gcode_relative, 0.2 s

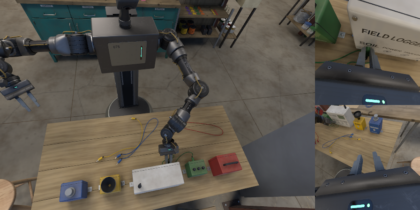R 368 -500 308, 66 38 -64, 50 -87 -1, 30. L 730 137 54, 67 -5 -74, -7 -100 0, 13. Camera 872 -90 1020, -48 23 -85, 25 96 12

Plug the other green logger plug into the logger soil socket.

T2 G91 G1 X0.0 Y0.0 Z0.0 A0.0 B0.0 C0.0 S30.5
